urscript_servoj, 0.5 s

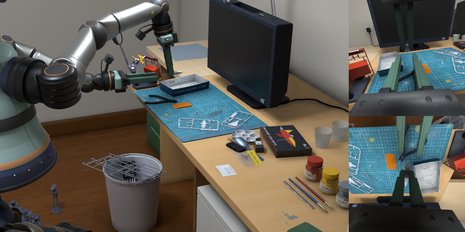R joints 100 -18 93 40 -101 -88 27, 626 -279 113, 11 -13 -98, 77 64 0, 10. L joints 84 -6 -114 65 138 31 141, 589 -231 96, 64 -77 -1, -77 -64 0, 26. Torso joints 142. Camera -1091 -1053 780, 84 37 -41, 41 -91 0
servoj([1.7468, -0.3164, 1.6252, 0.7064, -1.7587, -1.5427, 0.4800]) # right
rq_move(225) # right
servoj([1.4670, -0.1022, -1.9956, 1.1314, 2.4136, 0.5415, 2.4655]) # left
rq_move(171) # left
set_torso([0.142])

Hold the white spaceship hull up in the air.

servoj([1.7462, -0.3166, 1.6253, 0.7066, -1.7584, -1.5417, 0.4789]) # right
rq_move(235) # right
servoj([1.3647, -0.2209, -1.8726, 0.8647, 2.2304, 0.4026, 2.5362]) # left
